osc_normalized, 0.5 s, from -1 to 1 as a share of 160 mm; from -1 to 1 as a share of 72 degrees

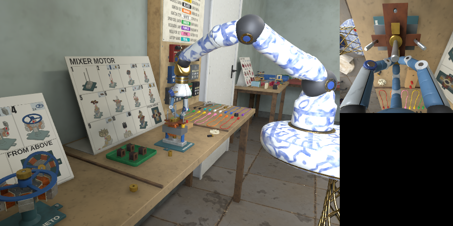R 580 84 129, 0 1 -100, 85 -52 -1, 8, tips 0 -11 146, 11 6 146, -11 6 147. Base. Camera 94 1051 412, 47 -85 -25, -87 -49 3

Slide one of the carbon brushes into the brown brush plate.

[0.001, 0.007, 0.000, 0.000, 0.000, 0.000, 1.00, 0.000, -0.060, 0.018, 0.087, 0.028, 0.033, -0.064, 0.039, 0.038, 0.000, 0.000, 0.000]
